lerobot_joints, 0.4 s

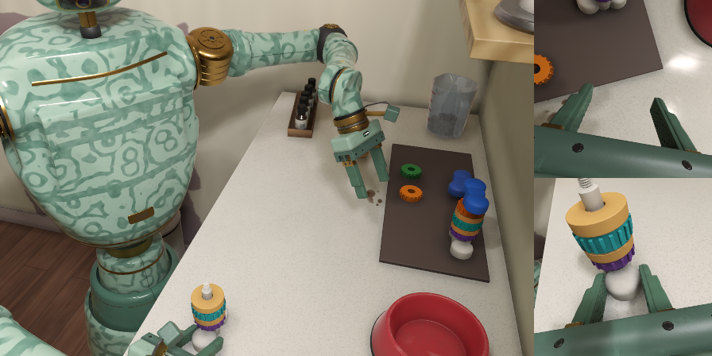R joints 70 23 -71 54 -80 100 -127, 517 -51 18, -39 82 -42, 90 43 0, 39. L joints 72 83 -62 128 91 -91 -95, 460 385 108, 49 8 -87, 19 -98 1, 71. Torso joints 321. Base. Camera 953 -243 667, -66 48 -58, 59 81 0
{"right_j1.pos": 70.4, "right_j2.pos": 22.7, "right_j3.pos": -71.2, "right_j4.pos": 54.1, "right_j5.pos": -79.6, "right_j6.pos": 99.9, "right_j7.pos": -127.1, "right_grip.pos": 36, "left_j1.pos": 71.7, "left_j2.pos": 82.7, "left_j3.pos": -62.4, "left_j4.pos": 127.9, "left_j5.pos": 91.4, "left_j6.pos": -91.0, "left_j7.pos": -95.4, "left_grip.pos": 65, "t1.pos": 320.6, "forward.pos": 0.0, "left.pos": 0.0, "turn_left.pos": 0.0}

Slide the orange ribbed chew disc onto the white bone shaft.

{"right_j1.pos": 70.4, "right_j2.pos": 22.7, "right_j3.pos": -71.1, "right_j4.pos": 54.2, "right_j5.pos": -79.5, "right_j6.pos": 99.9, "right_j7.pos": -127.1, "right_grip.pos": 0, "left_j1.pos": 66.2, "left_j2.pos": 91.3, "left_j3.pos": -63.5, "left_j4.pos": 116.1, "left_j5.pos": 86.7, "left_j6.pos": -79.0, "left_j7.pos": -100.9, "left_grip.pos": 65, "t1.pos": 320.7, "forward.pos": 0.0, "left.pos": -0.1, "turn_left.pos": 0.0}
